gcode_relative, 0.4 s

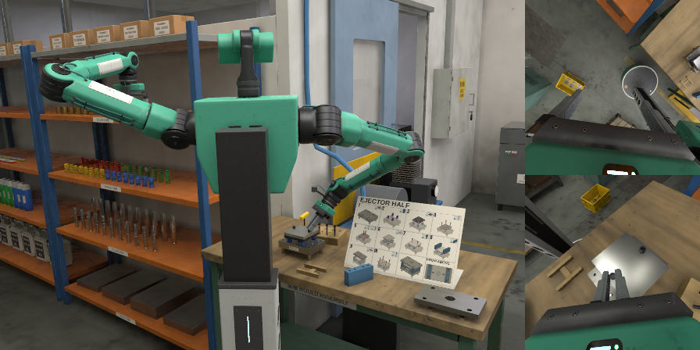R 428 -194 127, -24 61 -75, 92 38 2, 11. L 301 503 643, 0 0 -100, 0 -100 0, 110. Base. Camera -1424 -196 773, 97 11 -22, 10 -99 -4

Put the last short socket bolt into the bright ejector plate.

T1 G91 G1 X0.1 Y-0.4 Z-0.6 A-0.1 B0.2 C0.0 S25.7
